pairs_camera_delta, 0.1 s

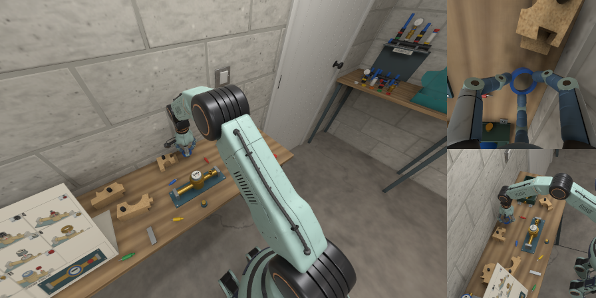R -190 12 836, -3 65 76, -27 -74 62, 40, tips 0 -26 145, 26 14 146, -23 14 144. Base. Camera 655, 0 -69 -73

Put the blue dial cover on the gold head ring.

position x=+14 y=-4 z=-50 rotation rx=+0.0 ry=-5.2 rz=-5.4 grip=-16 thumb thumb_x=+0 thumb_y=+32 thumb_z=-18 index index_x=-42 index_y=-23 index_z=-33 middle middle_x=+37 middle_y=-22 middle_z=-28 | base forward=+0 left=+0 turn_left=+0.0
